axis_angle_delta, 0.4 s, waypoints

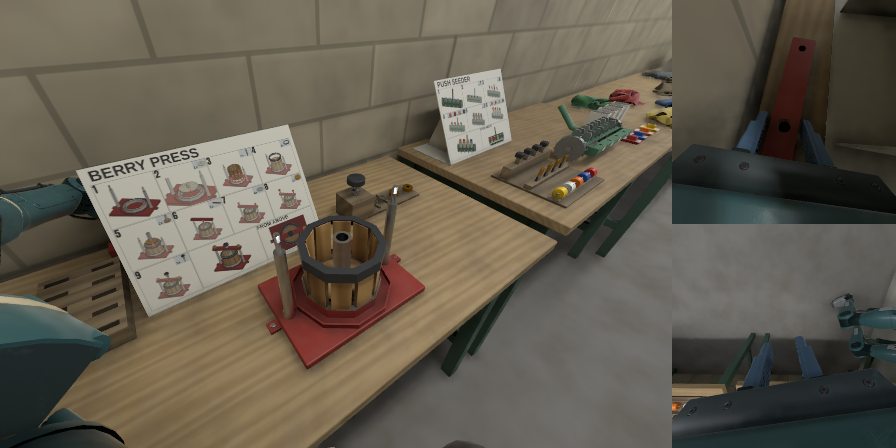R 456 -493 284, 0 0 -100, -95 31 0, 33. L 477 670 26, 60 -22 -77, -53 -83 -18, 46. Base. Head 23 38. Camera 109 34 498, 73 31 -62, 39 -92 0

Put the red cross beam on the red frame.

right position: 0.0 0.0 0.0
left position: 0.0 0.0 -0.4; rotation: 0.50 -0.27 0.82 0.1
base: 0.0 0.0 0.0
